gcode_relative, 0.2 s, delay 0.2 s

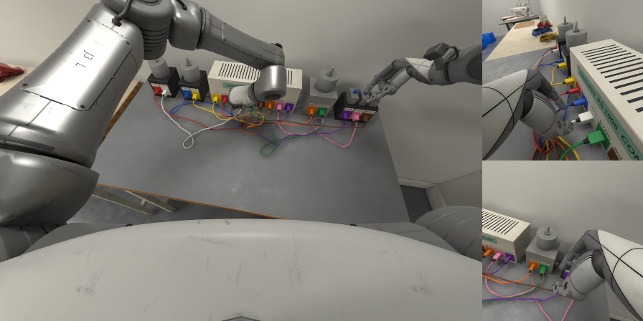R 529 -395 1047, 9 34 -94, 96 -26 0, 13, tips 15 30 134, 17 71 135, 7 47 80, -11 43 71. L 651 -1 902, 44 -6 -90, -13 -99 0, 13, tips 15 -30 135, 16 -72 136, 7 -47 80, -11 -43 71. Base. Head 0 62. Camera 119 -3 1389, 47 0 -88, 0 -100 0

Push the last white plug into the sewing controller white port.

T1 G91 G1 X0.0 Y0.0 Z0.0 A0.0 B0.0 C0.0 S13.1
T2 G91 G1 X0.0 Y0.0 Z0.0 A0.0 B0.0 C0.0 S13.4
